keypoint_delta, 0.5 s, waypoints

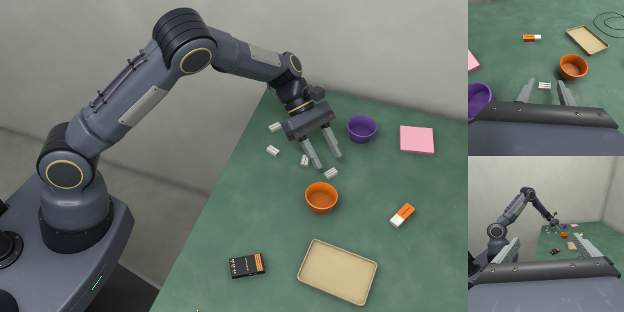R -195 607 114, 34 7 94, 94 1 -35, 110. L 142 874 643, 41 62 -67, -85 0 -52, 46. Camera 920, -7 80 60, 100 8 0

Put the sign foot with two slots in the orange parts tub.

R500500500500500500500500500 L505516495499503501499503501
